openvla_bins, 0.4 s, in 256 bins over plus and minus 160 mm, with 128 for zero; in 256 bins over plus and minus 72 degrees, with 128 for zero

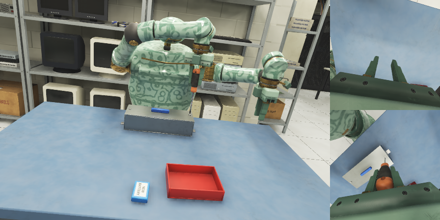R 129 -122 977, -11 93 36, 91 24 -34, 31. L 384 21 932, -12 92 37, -1 37 -93, 36. Base. Camera 463, 12 -92 -36

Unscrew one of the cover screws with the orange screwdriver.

127 128 129 118 207 159 0 128 128 128 128 128 128 84 128 128 128
